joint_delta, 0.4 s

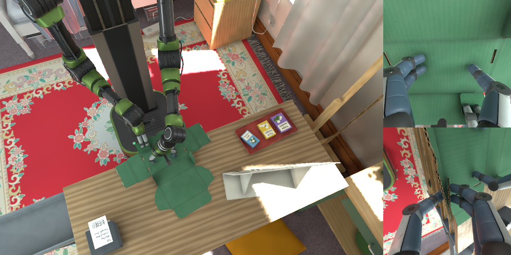R joints -24 -2 95 5 -105 25, 456 -68 901, 45 0 -89, 89 1 45, 5, tips 0 -10 144, 12 12 146, -12 11 146. L joints -18 20 61 40 -72 99, 554 -5 879, 0 0 -100, 1 -100 0, 80, tips 0 48 145, 12 -49 146, -12 -49 146. Torso joints 775. Base. Camera 1016 -72 2198, -38 18 -91, 39 92 1

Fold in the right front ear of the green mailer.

R502505499500497499495t500506498i500494498m500494498 L501490537494478517500t500502501i500501500m500502501 B500500500
